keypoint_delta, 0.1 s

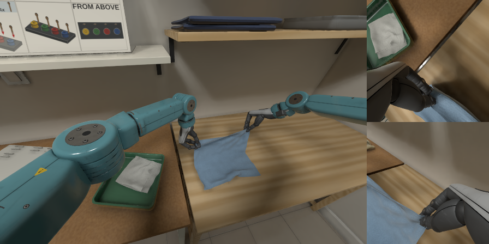R 318 404 454, -29 94 -17, -41 4 91, 0, tips 15 46 124, 22 52 126, 3 46 124. L 65 422 377, 71 71 4, 69 -70 17, 0, tips 14 -44 124, 22 -50 126, 3 -46 125. Base. Head -12 38. Camera 551, 0 62 79, 100 0 0

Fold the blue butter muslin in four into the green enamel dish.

R499505503502501498498501506t505528486i496477489m503493495 L498504504500500501500500502t505472486i497522489m501508495 B500500500 E499500
